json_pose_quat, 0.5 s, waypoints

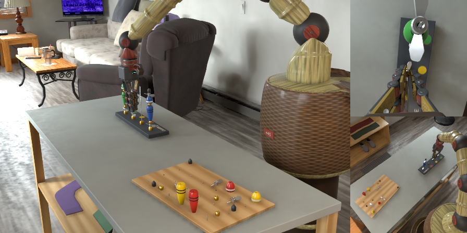R 602 -426 75, 0 0 -100, -97 -24 0, 9. Base. Camera 1148 1339 628, -37 -88 -31, -92 39 -3
{"arm": {"position": [0.602, -0.426, 0.075], "rotation": [0.000, 0.786, -0.618, -0.002], "gripper": 0.009}, "base": [0.000, 0.000, 0.000]}

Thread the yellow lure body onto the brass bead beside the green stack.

{"arm": {"position": [0.602, -0.426, 0.069], "gripper": 0.022}, "base": [0.001, 0.000, 0.000]}
